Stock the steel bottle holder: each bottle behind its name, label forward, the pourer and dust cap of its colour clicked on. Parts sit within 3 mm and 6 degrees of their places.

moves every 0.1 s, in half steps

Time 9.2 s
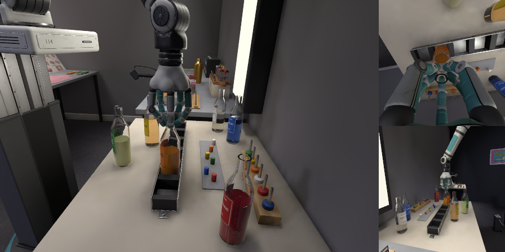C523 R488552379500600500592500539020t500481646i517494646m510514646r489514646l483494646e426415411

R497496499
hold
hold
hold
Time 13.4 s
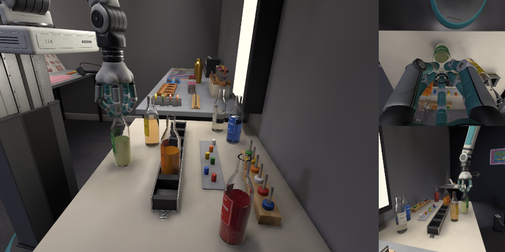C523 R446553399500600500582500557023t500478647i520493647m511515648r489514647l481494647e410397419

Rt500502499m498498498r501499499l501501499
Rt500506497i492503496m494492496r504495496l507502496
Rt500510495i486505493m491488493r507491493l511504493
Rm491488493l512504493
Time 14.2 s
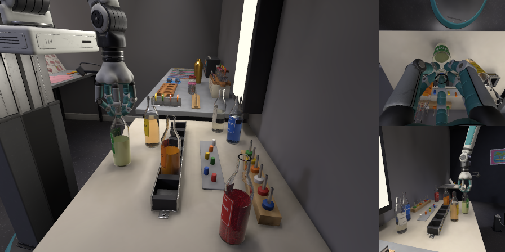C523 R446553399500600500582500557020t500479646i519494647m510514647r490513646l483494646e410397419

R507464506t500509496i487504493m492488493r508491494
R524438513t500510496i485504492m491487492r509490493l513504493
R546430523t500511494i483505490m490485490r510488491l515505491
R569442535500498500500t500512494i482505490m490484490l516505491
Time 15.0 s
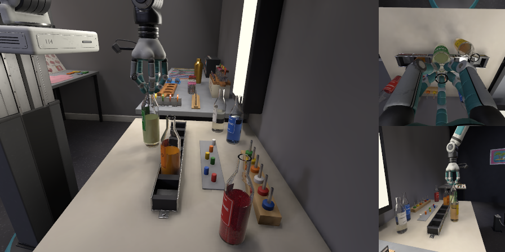C523 R472537412500600500582501557019t500480646i519494646m510513647r490512646l483494646e410395430

R577494539502498499500
R566500534
R551504525
R533506515
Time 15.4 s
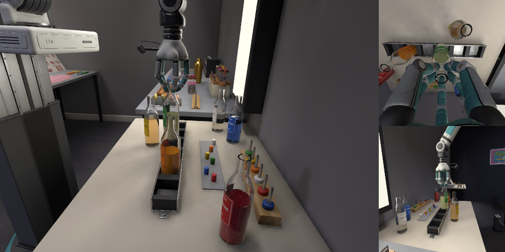C523 R487538420499600500581500558019t500480646i519494646m510513647r490512646l483494646e419401433

R517506508
R505502502
R499498498
hold
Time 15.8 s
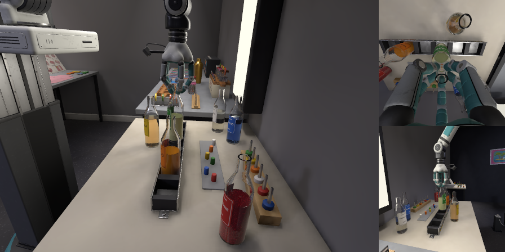C523 R490539422500600500581500558019t500480646i519494646m510513647r490512646l483494646e421402433

hold
R497496499i482504489m491484489r511489491
hold
hold
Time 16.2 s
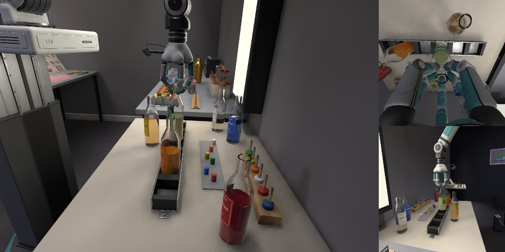C523 R490539422500600500581500558019t500480646i519494646m510513647r491513646l483494646e421402433

hold
R497496497
hold
hold
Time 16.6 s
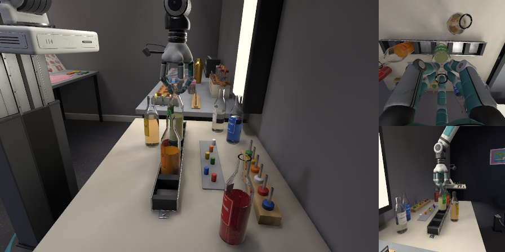C523 R490540421500600500581500558019t500480646i519494646m510513647r491513646l483494646e421402433

hold
R497498499500498500500
R498502501500492500500
R497504503500492500500i482504490m491484490r510489492l516504491
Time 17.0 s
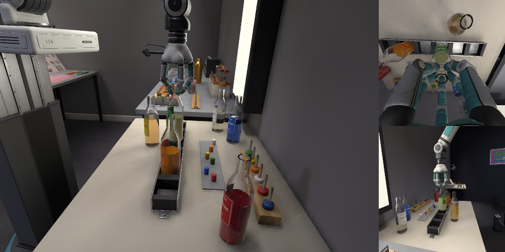C523 R490540422500600500580500560019t500480646i519494646m510513647r491513646l483494646e422403433

R496506502500496500500
R497506499
R499506498
R499506498
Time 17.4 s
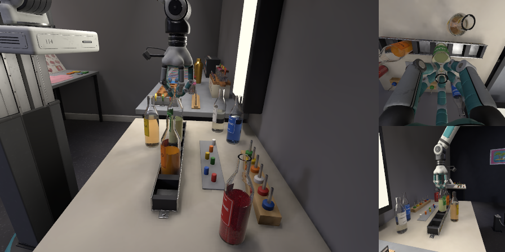C523 R490543422499600500579500562019t500480646i519493646m510513647r491513646l483494646e423404433

R497506499
R497506499
R497508497
R497508497
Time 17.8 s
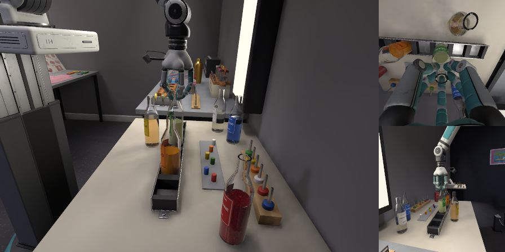C523 R490545422500600500579500562019t500480646i519493646m510513647r491513646l483494646e424405433

R497506499
R499506498
R499506498
R497506499
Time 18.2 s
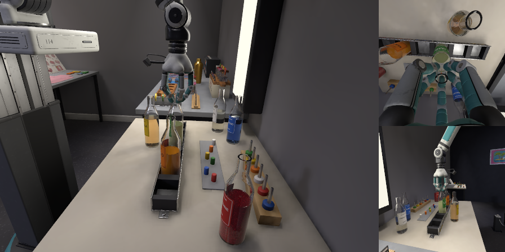C523 R490548422500600500579500562019t500480646i519493646m510513647r491513646l483494646e426406433

R497506499i482505490r510490492l515503492
R497508497
R498506496
R499506498
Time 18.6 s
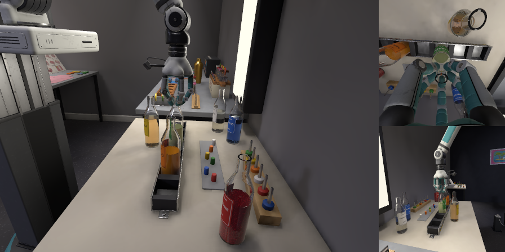C523 R490550422500600500579500562019t500480646i519494646m510513647r491513646l483494646e427408432

R497506499
R497508499
R497506497
hold
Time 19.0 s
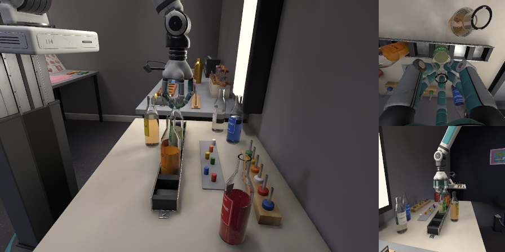C523 R490552422500600500579500562019t500480646i519494646m510513647r491513646l483494646e428409432

hold
hold
Rt500508497i488504494m494489494r507493496l510503495
Rt500502499i497501499m498497499r502498499l502501499
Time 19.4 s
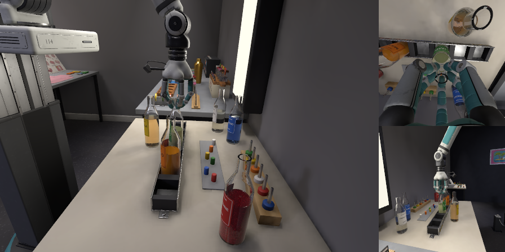C523 R490552422500600500579500562019t500479647i519494646m510513647r491513646l483494646e428409432

R497492499t500499500i501500500m500501500r500501500l499500500
R497490499
R499482498t500500499i500500499m500500499r500501499l500500499
R496470500t500500499i500500499m501500499r499501499l499499499
